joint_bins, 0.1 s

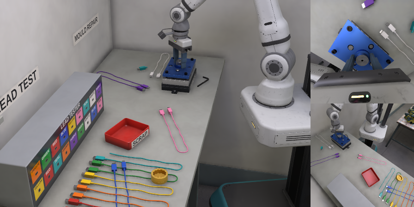R joints 34 14 122 0 44 -59, 405 -232 90, -1 0 -100, 42 -91 -1, 46. Torso joints 427. Camera 700 1520 881, -9 -87 -49, -99 11 -1

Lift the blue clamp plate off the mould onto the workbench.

128 128 128 128 128 128 82 128
